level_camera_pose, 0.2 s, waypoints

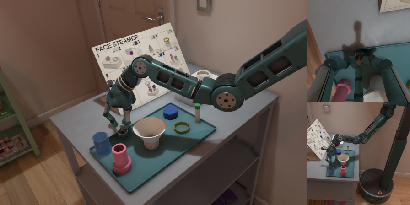R -165 538 695, -15 99 0, 99 15 2, 21, tips 0 -19 152, 16 9 153, -17 10 152. Base. Camera 601, -5 55 83, 100 9 0
R459634424485599500599515502021t500500500i500500500m500500500 B500500500

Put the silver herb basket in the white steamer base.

R459637424484599499599516502013t500505500i495497500m504498500
